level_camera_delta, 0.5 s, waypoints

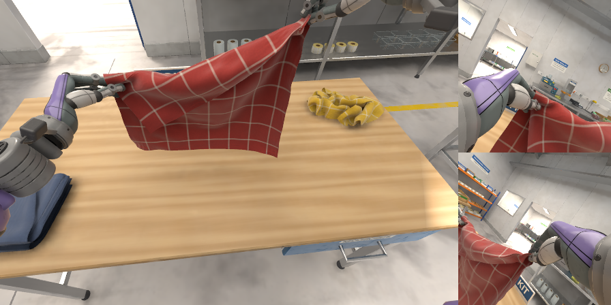R 145 148 421, -45 77 46, -53 -64 56, 0, tips 16 43 124, 22 55 126, 6 47 123, -12 47 122. L -235 269 386, 69 27 67, 57 37 -73, 0, tips 15 -42 126, 22 -53 126, 5 -48 124, -13 -47 122. Base. Head -5 52. Camera 1384, 0 79 62, 100 0 0

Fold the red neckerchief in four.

R495512563501503500500t505538477i497473487m499493495 L494517562502499505500t506455475i496529485m500511493r500500500 E499500
